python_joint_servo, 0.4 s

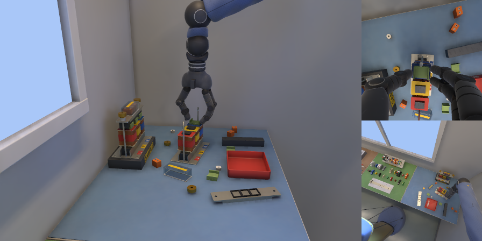R joints 97 66 -121 84 -65 1 -62, 726 -689 975, 3 -6 -100, -99 15 -4, 42, tips 0 -34 177, 15 31 178, -15 31 177. Torso joints 898. Base. Camera 562 317 1322, 20 -92 -34, -98 -21 -1
arm.servo_j([1.686, 1.149, -2.118, 1.474, -1.128, 0.016, -1.089])
arm.gripper.move(0.042)
arm.move_thumb(0.000, -0.034, 0.177)
arm.move_index(0.015, 0.031, 0.178)
arm.move_middle(-0.015, 0.031, 0.177)
torso.move(0.898)
base.move(0.000, 0.000, 0.000)

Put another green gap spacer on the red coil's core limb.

arm.servo_j([1.728, 1.156, -2.141, 1.529, -1.143, 0.011, -1.172])
arm.gripper.move(0.046)
arm.move_thumb(0.000, -0.035, 0.177)
arm.move_index(0.015, 0.034, 0.178)
arm.move_middle(-0.015, 0.034, 0.177)
torso.move(0.900)
